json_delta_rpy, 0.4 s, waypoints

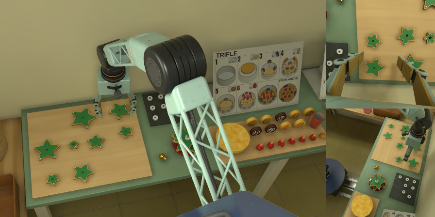R 870 228 92, -1 -1 -100, 10 99 -2, 111. Base. Camera -92 374 1424, 57 -21 -80, -24 -97 8

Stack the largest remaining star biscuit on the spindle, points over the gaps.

{"arm": {"position": {"x": 48.7, "y": 111.5, "z": -14.2}, "rotation": {"roll": 0.8, "pitch": -0.8, "yaw": -1.7}}, "base": {"forward": -0.1, "left": 0.0, "turn_left": 0.0}}
